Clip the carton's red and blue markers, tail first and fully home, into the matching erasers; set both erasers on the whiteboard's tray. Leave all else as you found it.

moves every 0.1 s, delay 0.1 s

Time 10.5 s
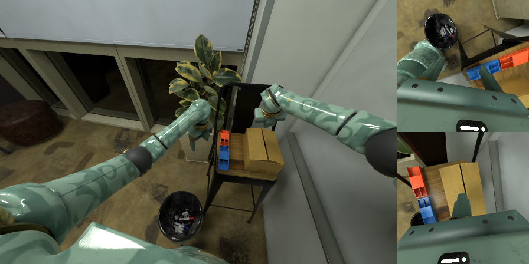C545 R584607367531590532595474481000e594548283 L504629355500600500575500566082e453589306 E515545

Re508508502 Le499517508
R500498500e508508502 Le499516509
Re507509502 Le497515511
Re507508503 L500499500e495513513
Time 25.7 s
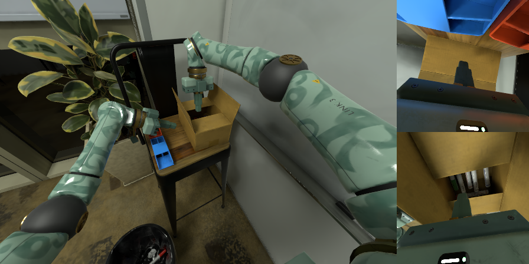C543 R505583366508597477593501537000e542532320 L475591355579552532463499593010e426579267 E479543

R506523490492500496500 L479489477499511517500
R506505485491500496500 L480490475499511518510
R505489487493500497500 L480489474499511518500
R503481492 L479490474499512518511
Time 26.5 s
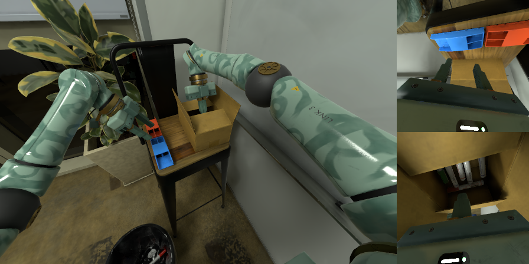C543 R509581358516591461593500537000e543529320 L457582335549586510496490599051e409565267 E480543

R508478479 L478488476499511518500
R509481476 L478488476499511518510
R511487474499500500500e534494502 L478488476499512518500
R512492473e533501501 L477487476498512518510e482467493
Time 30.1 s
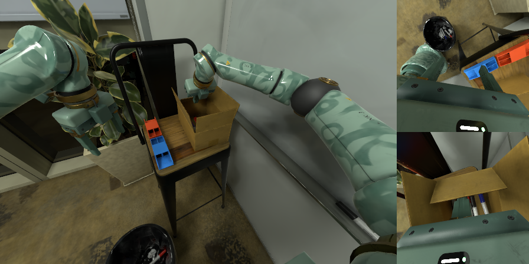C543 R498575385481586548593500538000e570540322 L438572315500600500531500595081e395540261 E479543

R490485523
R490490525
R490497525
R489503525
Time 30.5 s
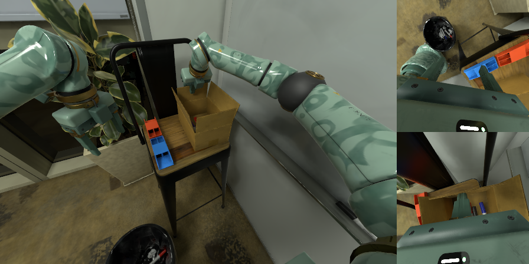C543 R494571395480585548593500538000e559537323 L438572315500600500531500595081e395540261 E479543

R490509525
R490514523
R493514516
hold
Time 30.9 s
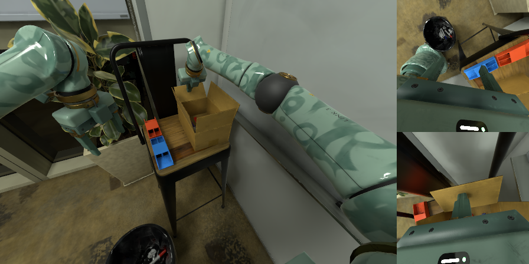C543 R490576404480585548593500538000e547538322 L438573315500600500531500595081e395540261 E479543

R504494493496500498500
R511480477486500494500
R513476467481500492516
R513483465483500493500
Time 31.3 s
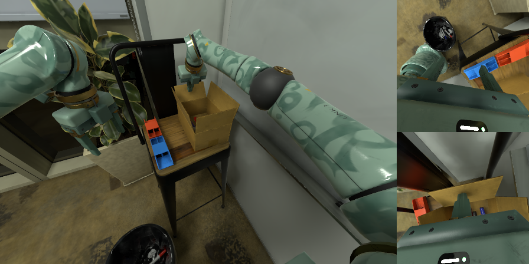C543 R493571397486593534593500538003e542532320 L438572315500600500531500595081e395540261 E479543

R513495468488500495540
R514506472492500497530
R513512473494500497532
R512514473495500498500
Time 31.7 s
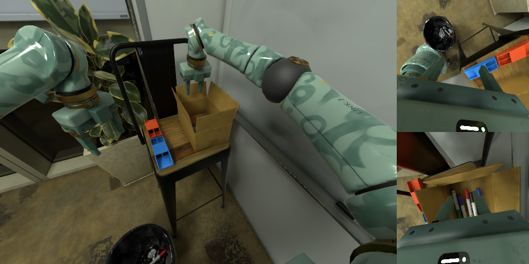C543 R498572385492597522593500538074e552531322 L438573315500600500531500595081e395540261 E479543

R512514474496500498530e528512502
R513515474496500498500
R510511479497500499500
R505506489
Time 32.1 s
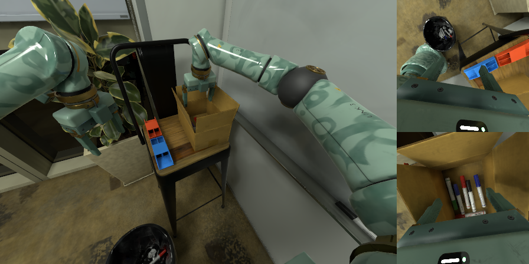C543 R503578375494598518593499538104e563535322 L438573315500600500531500595081e395540261 E479543

hold
R500500499499500500500
hold
R500499499
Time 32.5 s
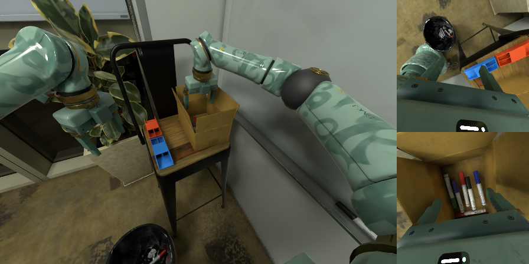C543 R503578375494598516593500538104e563536322 L438573315500600500531500595081e395540261 E480543

R500500499499500501471 L504504505500507500500e504502504
R499503499497500503500 L512514516500518500500e514510512
R499507499495500505460 L518521524500526500500
R498509499494499507471 L520522526500529500500
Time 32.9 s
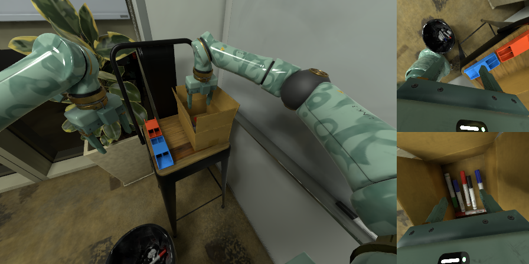C543 R503580374490599512593505538059e564537322 L442578321500600499552501585081e401544265 E480543

R496514497490498512463 L519522527501527500500
R493523496484497518500 L519522529501523500500e534518516
R492532496485497517500 L520523531501519500500e537515516
R491536495492498509500 L520522532501517500500
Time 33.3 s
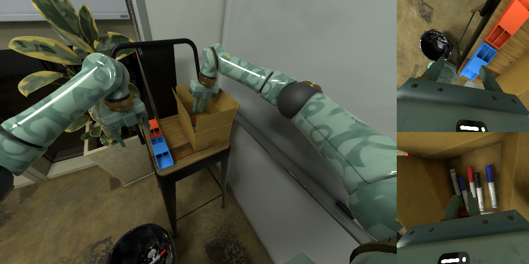C543 R500590373469595493587532537022e564546322 L450588333500600499578500562081e415552273 E479543

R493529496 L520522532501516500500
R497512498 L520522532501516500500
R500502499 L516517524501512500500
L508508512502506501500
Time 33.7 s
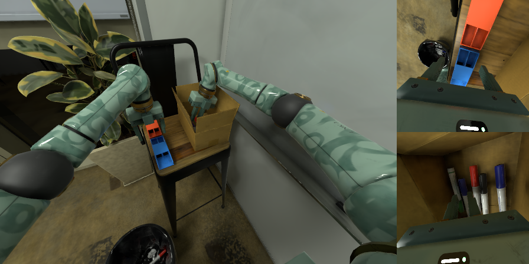C543 R498597372467594491586534537022e563551322 L458596346501600498590500544081e435553279 E480543

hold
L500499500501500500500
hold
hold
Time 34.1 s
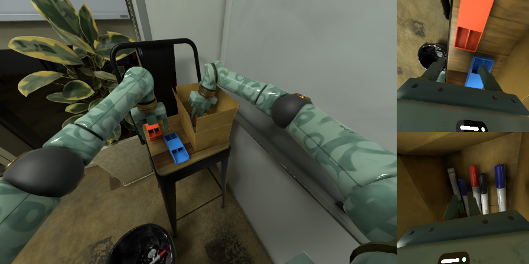C543 R498597372467594491586534537022e563551322 L459597347500600499591500542081e437553279 E480543

hold
R498506498501500498500 L511502503501499500509
R496513497502500496500 L522504506502498501517
R496515497 L526505507502497501500
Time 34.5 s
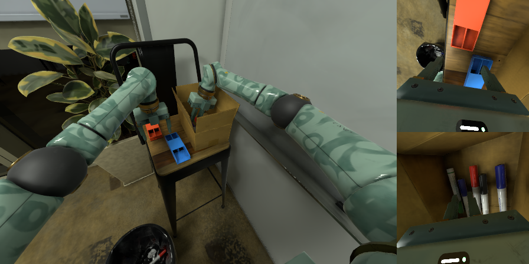C543 R498599372469595492587532538022e563551322 L462598348500600500590500543098e438553279 E480543

R496512498500500500500 L523507506502497501500
R497510498499500502500 L514512503
R498509498499500503500 L505518501
R501507500501500500500 L500521500
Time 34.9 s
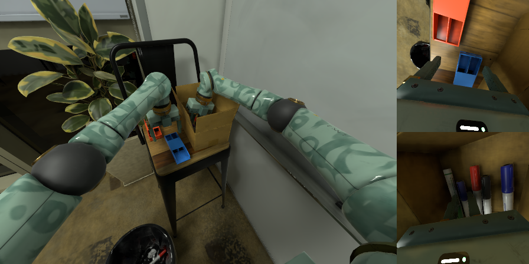C543 R496605371469595491587532538022e561554322 L469602350499600502589500546098e448551280 E479543

R504503502503500495500 L500519500500500500472
R504503501504500490500 L500511500
R502502501505500488500 L500504500
R500501500504500492500
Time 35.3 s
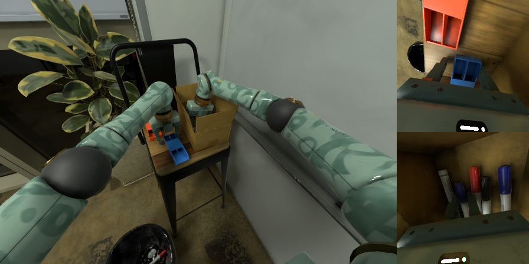C543 R497607372480598497590520539022e559553322 L469609350499600502589500546070e449554279 E479543

hold
L501498499
R501499499500500500490 L501498499500500500473
R500500499
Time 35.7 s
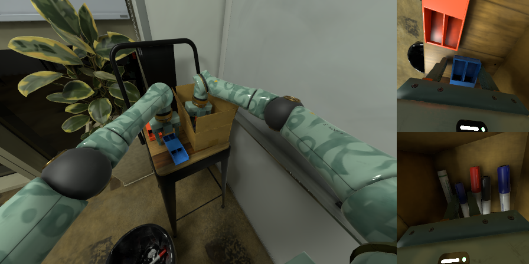C543 R497607372482598498590517539017e558552322 L469609350499600502589500546057e449554279 E479543

R500501499
hold
hold
R500501499500500500490 L500500500
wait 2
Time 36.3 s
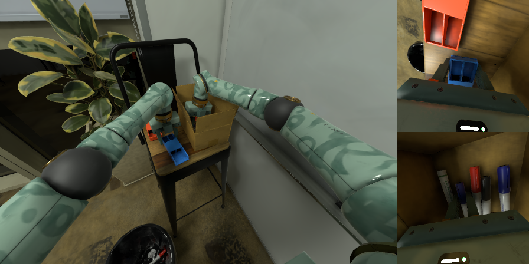C543 R497607372482598498590517539017e558553322 L469609350499600502589500546056e450554279 E479543

hold
Re499494501
Re500486502
Re500483503
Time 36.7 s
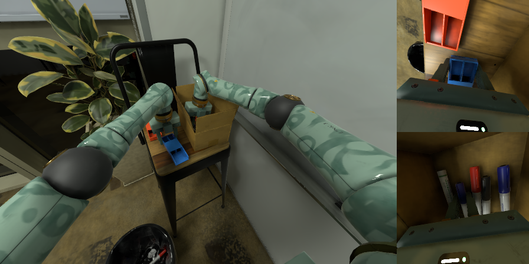C543 R497607372482598498590517540017e558550322 L469609350499600502589500546056e450554280 E479543

Re500482502
Re498482502
Re496482501
Re495482501
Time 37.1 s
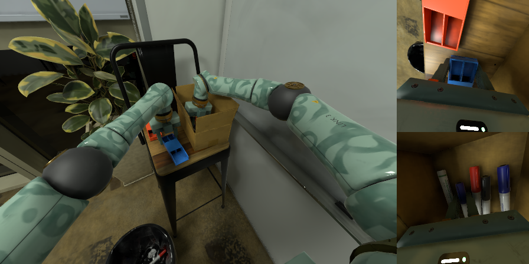C543 R497607372482598498590517539017e558542323 L469609350499600502589500546056e450554280 E479543

Re495483500
hold
hold
hold
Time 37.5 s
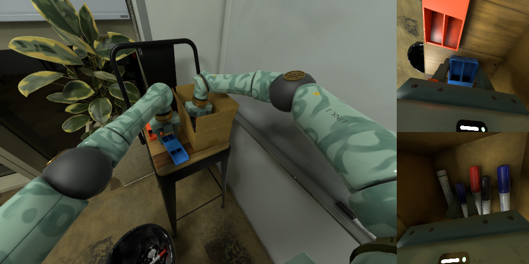C543 R497607372482598498590517539017e557537323 L469609350499600502589500546056e450554280 E480543

L500499499500500500510
L500499499500500500505
hold
hold
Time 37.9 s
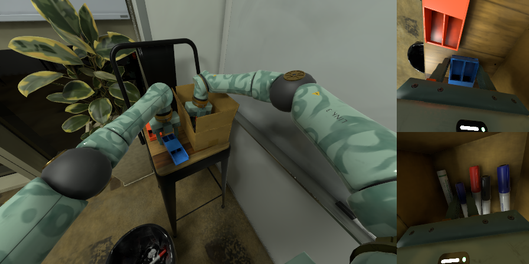C543 R497607372482598498590517539017e557537323 L469609350499600502589500546061e449554279 E479543

L500499500500498500500
L500499500500495500500
L501499499500494500500
L501500499500496500500
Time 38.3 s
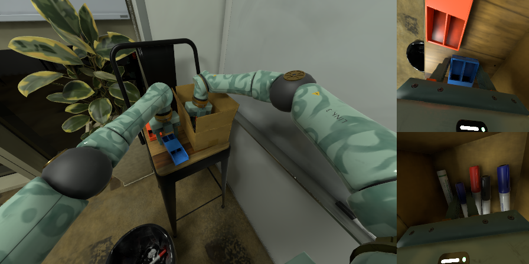C543 R497607372482598498590517539017e557537323 L469609350499600502586500550061e450554279 E479543

L500500500
hold
L500499500500500500483
L500500499
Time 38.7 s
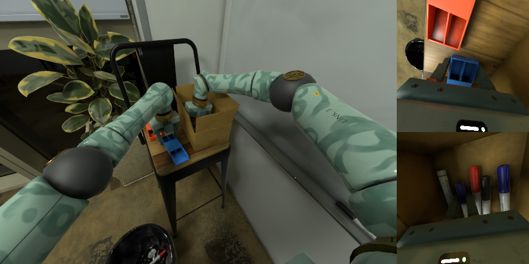C543 R497607372482598498590517539017e557537323 L469609350499600502585500552060e450554279 E479543

hold
hold
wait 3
R502489500 L500488497
R504477501 L500476494
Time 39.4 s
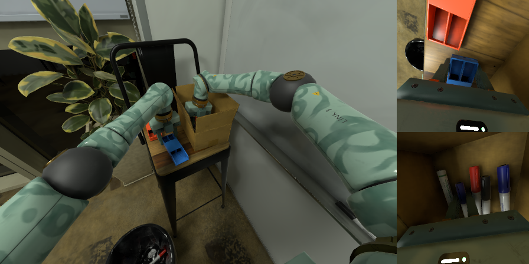C543 R497607372482598498590517539017e557537323 L469609350499600502585500552055e449554279 E479543

R505463502 L498470491
R507456502500500499500 L495472489500500500500
R508450503 L490475488e476498499
R508448503501500498500 L486477486500499500500
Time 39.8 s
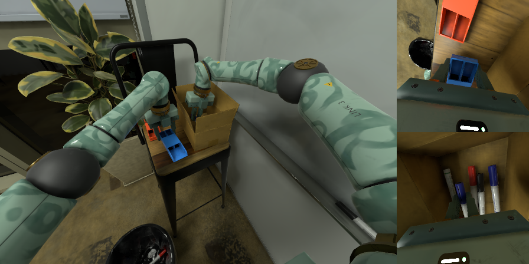C543 R500591373483598498590517539017e559527321 L468597347499600503585500552055e439554279 E479543

R508446503502500495500 L482478484
R508447501503499493500 L479480483
R507451497503498492500 L477481483499499500500
R505458491503494493500 L479481484
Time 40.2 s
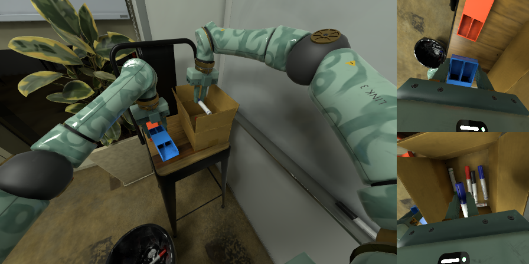C543 R503568374490599502591509541017e556514318 L460588340499600503585499553055e426554277 E480543

R501472480502478495500 L487487490
R498485470501461498500
R497494464500453499500 L500500499
R496497460499452499500
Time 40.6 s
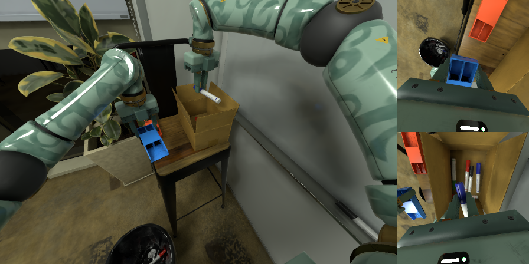C543 R503558365495600502568502573017e561507315 L455584337499600502584500554055e422552276 E480543

R494498457499452499500
R494499456500452499500
R494501457500452500500
R494501457499452500500e507492495
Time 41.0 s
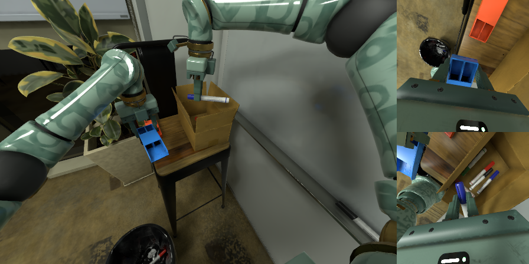C543 R501557349496600499512501599017e566504313 L455584337499600502584500554055e422552276 E480543

R494501457499452499500
R494502457500452500500
R494503457500452500500
R495503457500452500500
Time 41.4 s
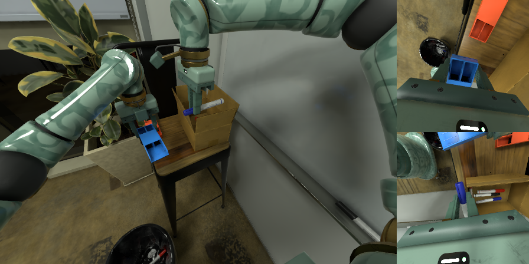C543 R498558329498600498437501578017e569501311 L455584337499600502584500554055e422552276 E480543

R494503457500452500500
R494504457500452500500
R494505457500453500500
R495504460499456501500
